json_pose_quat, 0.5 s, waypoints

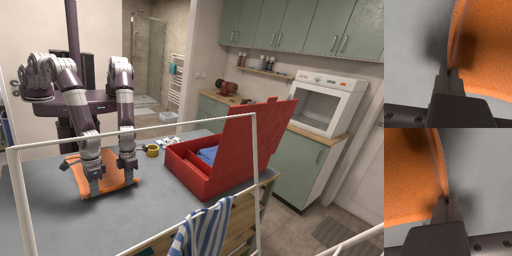R 548 -69 880, 14 0 -99, 99 0 14, 5. L 545 74 878, 12 0 -99, -99 -1 -12, 4. Base. Camera 1230 -202 1462, -70 61 -38, 61 78 13
{"right": {"position": [0.548, -0.069, 0.880], "rotation": [0.049, 0.707, 0.704, 0.048], "gripper": 0.005}, "left": {"position": [0.545, 0.074, 0.878], "rotation": [0.045, -0.709, 0.702, -0.043], "gripper": 0.004}, "base": [0.000, 0.000, 0.000]}

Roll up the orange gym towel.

{"right": {"position": [0.528, -0.071, 0.893], "rotation": [0.101, 0.701, 0.699, 0.100], "gripper": 0.000}, "left": {"position": [0.525, 0.075, 0.892], "rotation": [0.099, -0.703, 0.698, -0.091], "gripper": 0.000}}
